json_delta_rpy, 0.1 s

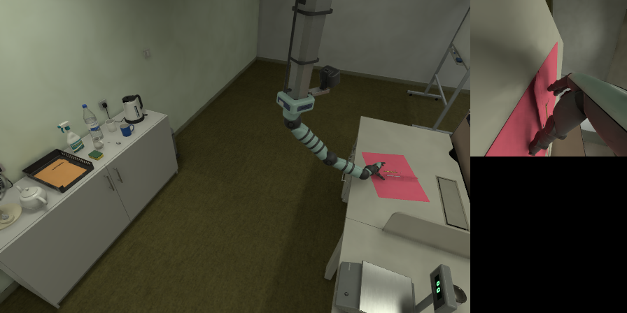R 645 -343 17, 70 -38 -60, 52 85 8, 96, tips 15 -12 123, 26 105 124, 5 106 125, -16 106 122, -40 102 103. Base. Camera -945 -1143 1386, 32 69 -65, 91 -42 0

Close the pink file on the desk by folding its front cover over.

{"arm": {"position": {"x": -2.1, "y": 2.6, "z": -2.2}, "rotation": {"roll": 0.0, "pitch": 0.0, "yaw": -0.6}}}
